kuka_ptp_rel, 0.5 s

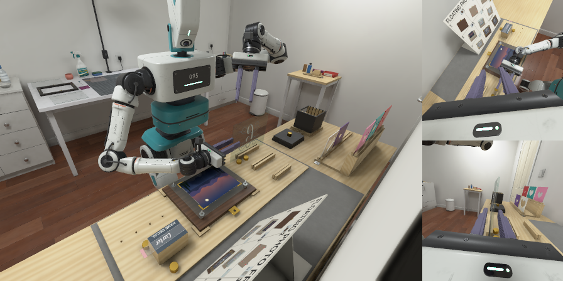R joints 15 33 -41 106 -60 46 -83, 363 59 118, 2 100 0, 100 -2 0, 30. L joints 110 43 -72 120 -77 77 27, 405 37 348, 33 -49 -81, -83 -56 0, 40. Torso joints 343. Base. Camera 864 -563 626, -61 58 -53, 68 74 3

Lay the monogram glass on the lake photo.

R: PTP_REL {A1 0.02, A2 -0.12, A3 -0.01, A4 -0.10, A5 0.04, A6 0.07, A7 -0.07}
R: GRIP(0.0)
